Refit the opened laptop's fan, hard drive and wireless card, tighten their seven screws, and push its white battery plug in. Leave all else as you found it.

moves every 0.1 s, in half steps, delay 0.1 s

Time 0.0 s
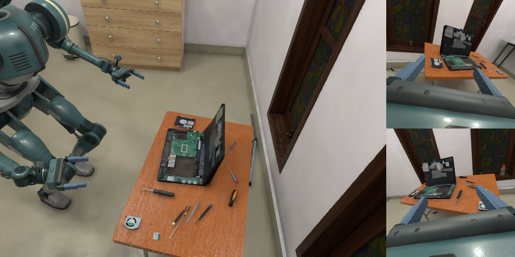C544 R408710402598509519520500402110e289701429 L433714553585509448448493415110e319679597

hold
R490494502
R474484504
R449468505
R423452509
R400440511
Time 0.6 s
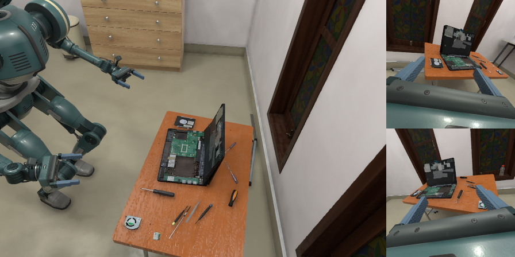C544 R397703403598509519519500402110e279697431 L433714553585509448448493415110e319679597

R387432512
R385430502493502501500
R385434487480506504460
R389442460464512512500
R397450433446518517500e454448547
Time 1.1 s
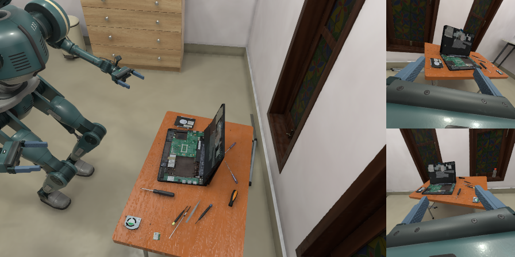C544 R367687400598516512514487402096e255680441 L433714553585508448448493415110e319679597

R400452410431522521500e494486561
R399454399421526523500e520512562
R401448393416528525500e521516540
R409440392412526524500e510506516
R413428392406520523500
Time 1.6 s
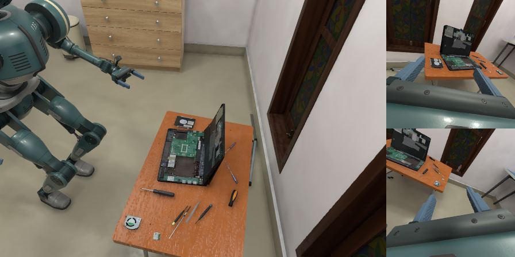C544 R342673376591532473505428431070e256678452 L433714553585509448448493415110e319679597

R419418395401516523500
R426406402400514522500
R434398415398512521500
R442392429393506522500
R451386443391502523500
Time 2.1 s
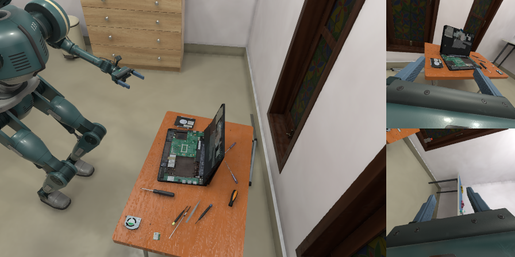C544 R323649353581511443521403512070e259683444 L433714553585509448448493415110e319679597

R466388460390498524500
R477396478392494525500
R488404497392490525500
R498416510392486525500
R507434523392482525500
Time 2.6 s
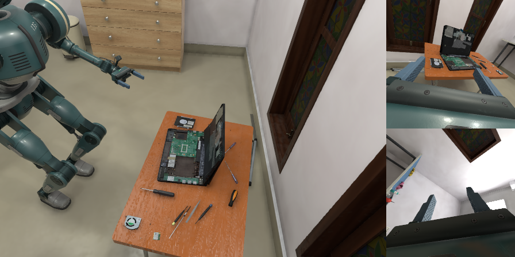C544 R318623348587478456534462586070e270690422 L433714553585509448448493415110e319679597

R514454533393478526500
R519476540394474529500
R524498544396470530500
R525522542400466531500e503470440
R524542539401464534500e490464449
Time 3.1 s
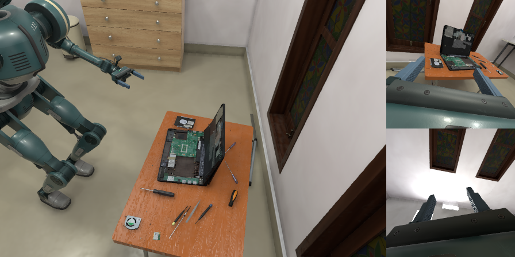C544 R323618358598482503507555583070e278687401 L433714553585509448448493415110e319679597

R519564531403460539500e477456459
R517582521407456541500e447444476
R510600507411452545500e416424490
R504612491414452549500e408406493
R498618471417450552500e436406482
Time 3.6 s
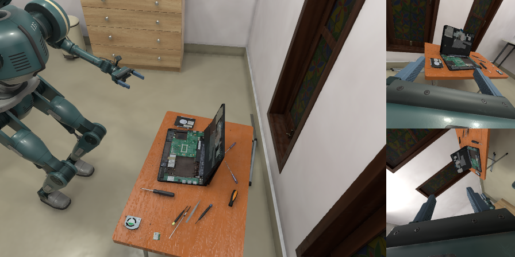C544 R326641362585538536456589510070e263670395 L433714553585508448448493415110e319679597

R493624453421450558500e474426466
R492626435427452563500e500442456
R495622421432454568500e510444454
R498612413439460567500e520446452
R503600411446466565500e527450451
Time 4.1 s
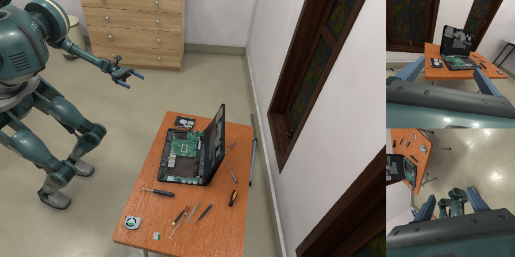C544 R324673345531593520430536439070e262653384 L433714553585509448448493415110e319679597

R504576425459476552500
R505550445470484537500
R503526469483492518500
R504510486492496507500
R502502496
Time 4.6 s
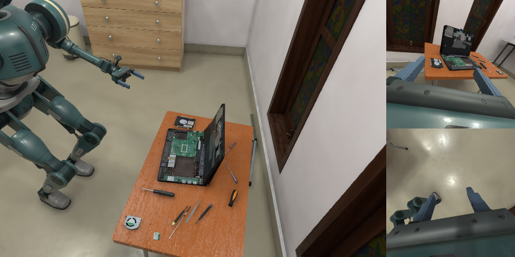C544 R325685333500600500434500425070e267646377 L433714553585509448448493415110e319679597

hold
hold
B502501504
B508503515
B516507530
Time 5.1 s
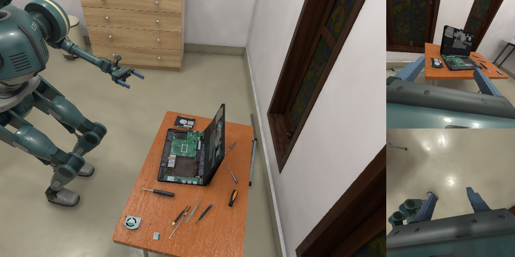C544 R328685333500600500435500424070e270646376 L433714555586508449450493414110e319679597

B524511544
B530514556
B534516566
B537518572
B539519575
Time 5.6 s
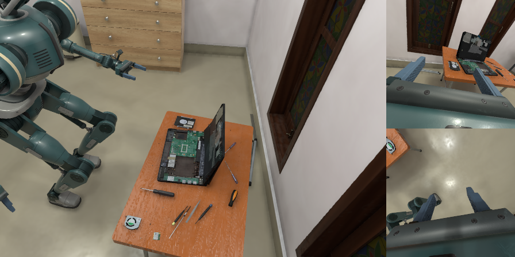C544 R379685342500600500452500412070e313646372 L435714580594509468469493405110e315679598

B539519575
B536518570
B532516564
B528514554
B521510541
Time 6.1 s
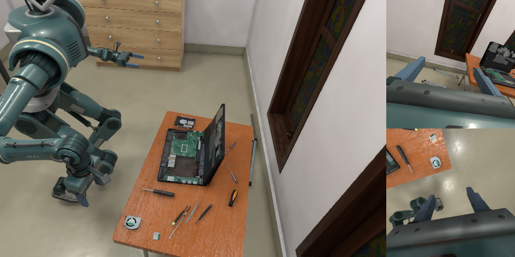C544 R435685366500600500475500403070e363646378 L431714610599509492493493401110e310679599

B514506528
hold
hold
hold
hold
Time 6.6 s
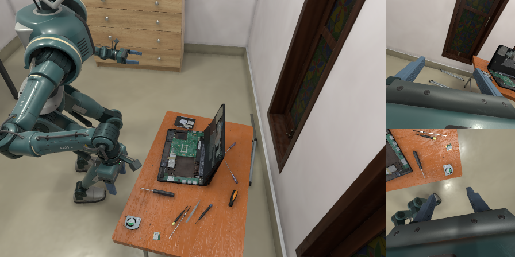C544 R444685372500600500480500402070e372646381 L429714616600508497497493400110e308679598

hold
hold
R499504497500514500500
R500508496501530498500
R499514493500554496500
R498520490498576495500
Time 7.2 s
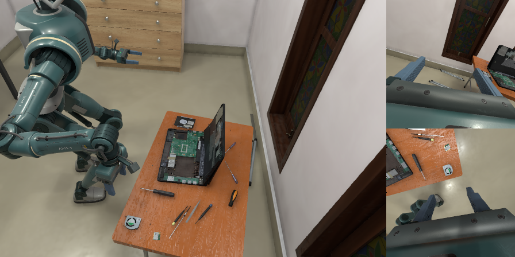C544 R444686371501600500466500406070e372647382 L429714616600509497498493400110e308679598

R497526488498592495500
R497528488501602494500e489514506
R497528488501606494500e488518508
R494528489502606495500e491522509
R496530489503606493500
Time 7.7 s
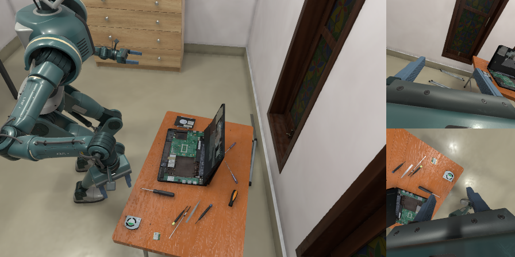C544 R444693368504600497406503466070e369652384 L429714616600509497498493400110e308679598

R496532489503606493500
R496532489503608493500
R496532489505608494500
R495534491505608494500
R494534493505608494500
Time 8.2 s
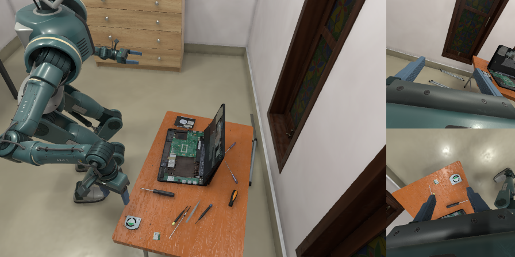C544 R443701366507600495419508558070e368661387 L429714616600509497498493400110e308679598

R496532494505606494500
R496534494508606493500e502534519
R495536496508606493500
R495536496507606494500
R497536497507608494500
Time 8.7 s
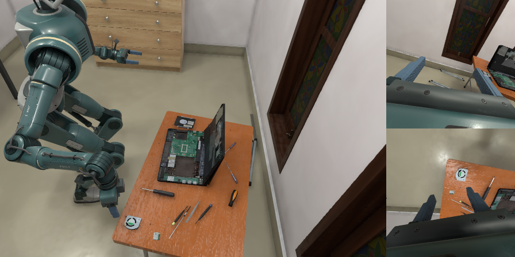C544 R441711364507600494502506600070e369671393 L429714616600509497498493400110e308679598

R496538498507608494500
R496538498507606494500
R497538501509606495500
R499538502509608495500
R499538502506606496500
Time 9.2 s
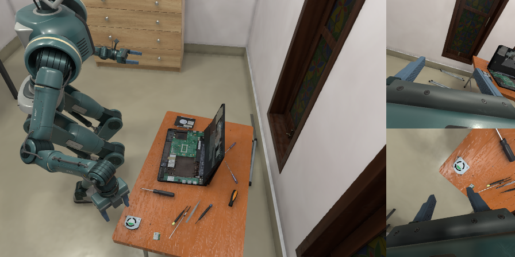C544 R441721365505600495584498555070e374683402 L429714616600509497498493400110e308679598

R498538504506606496500
R498540504506606496500
R500540504506608496500
R501540507505606498500
R502540510505608498500e537528543
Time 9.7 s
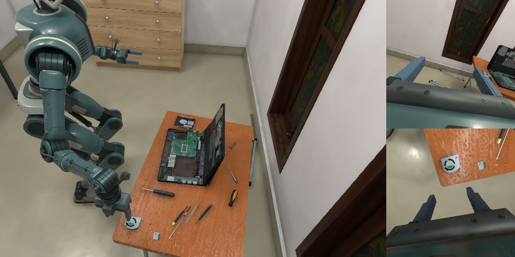C544 R441731366504600496592495462070e383693415 L429714616600509497498493400110e308679598

R503540508505606498500
R503540508504606500500
R504538511504606500500
R505536513504600502500
R506532511504588502500
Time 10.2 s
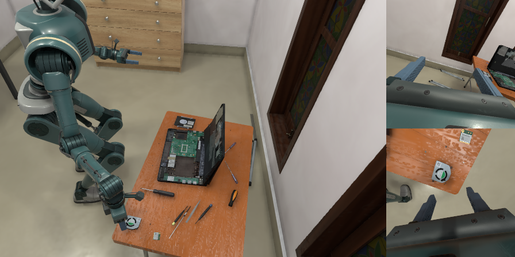C544 R442741369501600499521499402070e395698426 L429714616600509497498493400110e308679598

R505524509502566501500
R502516505500542500500e514502513
R501508503500520500500
hold
R500500500500502500500
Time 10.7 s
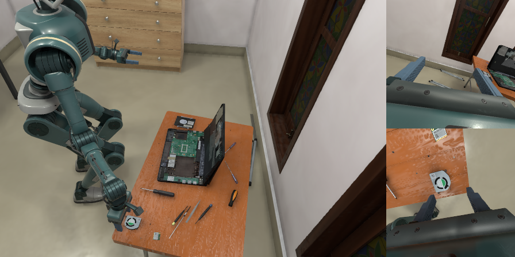C544 R443746370500600500478500402070e399699430 L429714616600509497498493400110e308679598

R500500500500500500500
hold
R503510503
R507520508
R517536516499498502500
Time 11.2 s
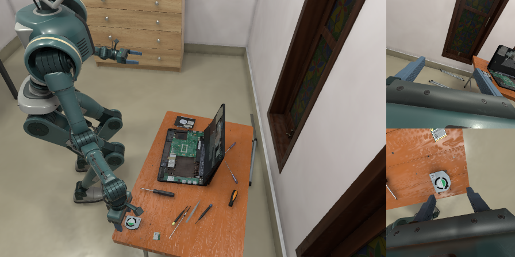C544 R443747371500600500478500402070e399699431 L429714616600509497498493400110e308679598

R521548521501496503500
R521554521
R518552515500498500500
R509542509
R505528504
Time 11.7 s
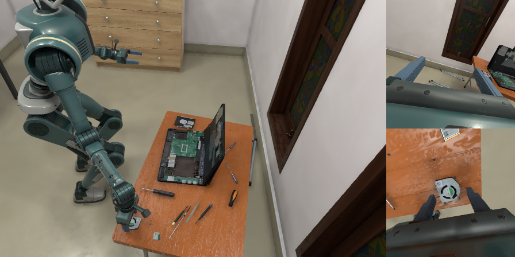C544 R448760375499600500481500402070e402699433 L429714616600509497498493400110e308679598

R502518501
R502514501
R501508498
R501506498
hold
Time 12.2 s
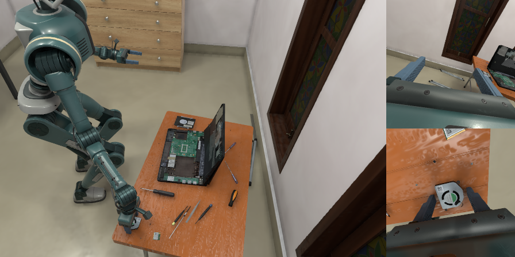C544 R448763376499600501481500402070e402698433 L429714616600509497498493400110e308679598

hold
R500498500
R500492500500500500479
R500490500
hold
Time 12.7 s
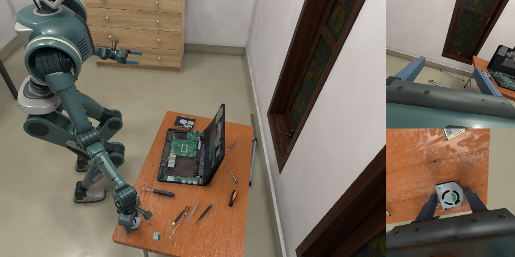C544 R448762376499600501481501402055e402699433 L429714616600509497498493400110e308679598

hold
hold
hold
R500500500500500500495
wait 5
R500496500
R500490500
R500478500
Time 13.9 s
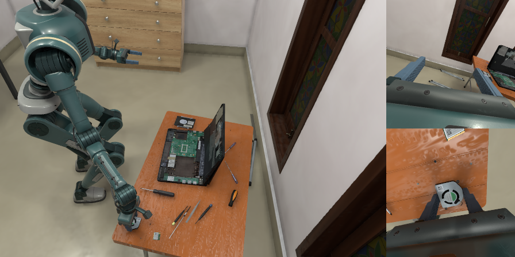C544 R449761376499600501481500402053e402699433 L429714616600509497498493400110e308679598

R502468501500498500500
R507460508500488500500
R516460518500474500500
R533468533501448498500e491502496
R549480547502426496500
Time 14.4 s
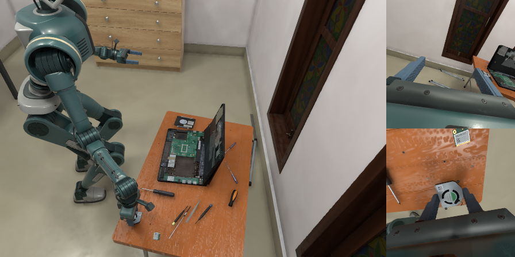C544 R452752379500600500501500400053e401699433 L429714616600509497498493400110e308679598

R557490557502408496500
R562496566502398495500
R564498571502394495500
R563500573502392495500
R559500573501392494500
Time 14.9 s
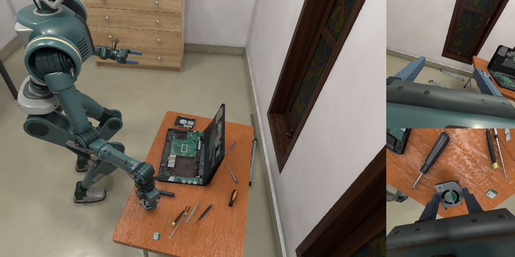C544 R468750396503600503579500439053e402698432 L429714616600509497498493400110e308679598

R555498576501392494500
R552496579500392491500e509490484
R547496579500392491500e512490483
R543496579499392493500
R542496581499390493500
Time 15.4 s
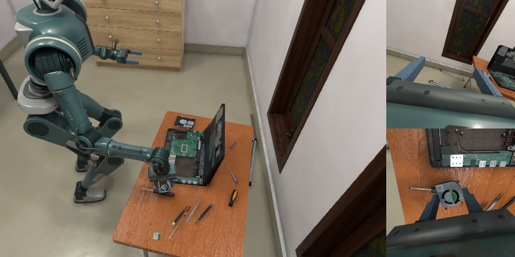C544 R481749417505600506594493532053e405696428 L429714616600509497498493400110e308679598

R540496582499390493500
R535496582497392492500
R531496582497392492500
R525496580497394492500
R524496582497392492500
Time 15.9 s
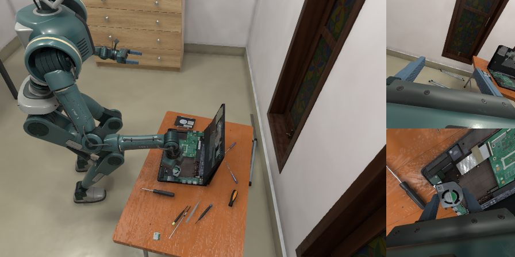C544 R490748439505600508524491597053e412693428 L429714616600509497498493400110e308679598

R521498580497392492500
R516498580497392492500
R513498578497392492500
R511498577497392492500
R507498576496392494500
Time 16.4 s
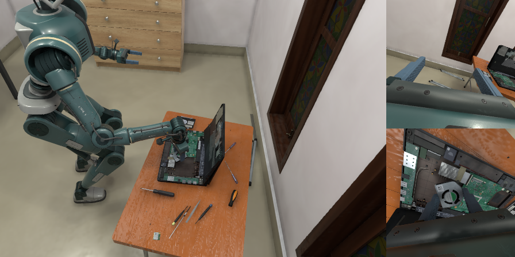C544 R494748459504600509433496574053e421689430 L429714616600509497498493400110e308679598

R505500575496392494500
R501500575496392494500
R499502570496392494500
R496502566496392494500
R494502566495392496500
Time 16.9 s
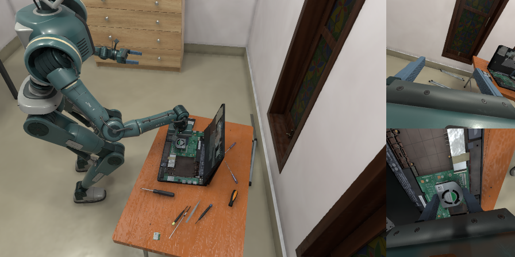C544 R495748478502600507401503485053e429686435 L429714616600509497498493400110e308679598

R492502565495392496500
R490504561495392496500
R487506558495394498500
R487506551494400499500
R489504543496412500500
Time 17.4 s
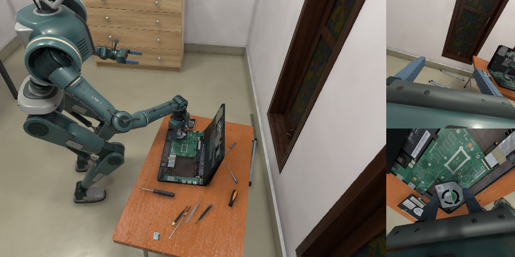C544 R492749494500600502456501410053e436682443 L429714616600509497498493400110e308679598

R492504532498434499500
R494504522498456499500
R497502512498478499500
hold
hold
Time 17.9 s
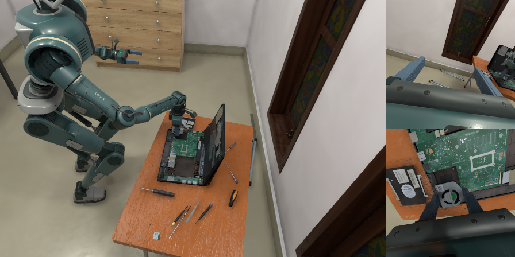C544 R490750499500600500490500400053e438681446 L429714616600509497498493400110e308679598

hold
hold
hold
R499500497
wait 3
B503500499
B512499497
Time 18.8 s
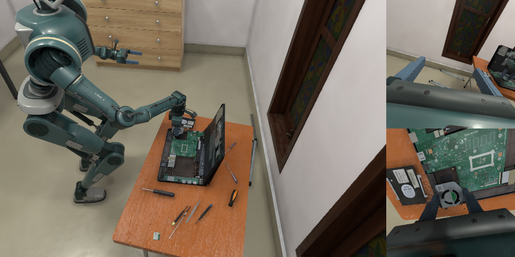C544 R490750499500600500490500401053e438681446 L429714616600509497498493400110e309679598

B521499495
B521499495
hold
hold
hold
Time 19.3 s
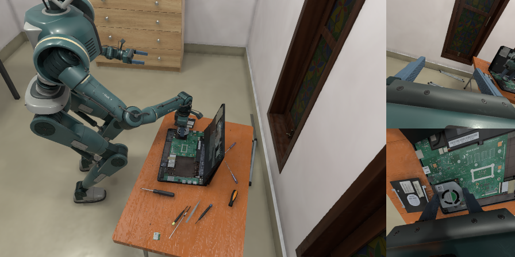C544 R498750498500600500489500401053e444681446 L438714616600509496496493400110e317679600

hold
hold
hold
R497506501
R497512501500498500500
R495520502500496500500
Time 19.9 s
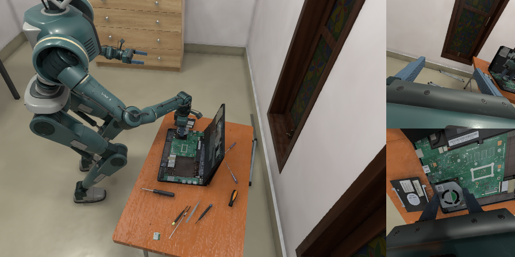C544 R497751498500600500489500401053e443681447 L437714616600509496496493400110e316679600

R494526504500496500500
R491530505500496500500
R494526504
R497520501500498500500
R500514500
